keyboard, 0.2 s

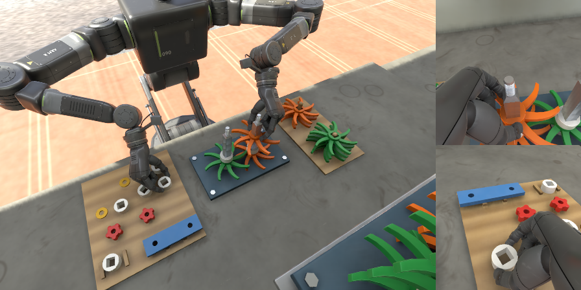R -178 607 311, 49 87 -10, -22 0 -98, 21, tips 15 22 124, 16 72 125, 7 44 72, -10 40 64, -21 39 58. L 112 510 428, -40 86 -33, -63 0 77, 20, tips 15 -23 124, 15 -71 125, 6 -45 63, -10 -42 56, -22 -42 51. Base. Camera 626, -1 80 60, 100 1 0

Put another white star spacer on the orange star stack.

R> a1 r9 s1 x16 thumb 0 5 -1 index 0 -4 -1 middle 0 0 -2 ring 0 0 -2 little 0 1 -1 L> f29 x15
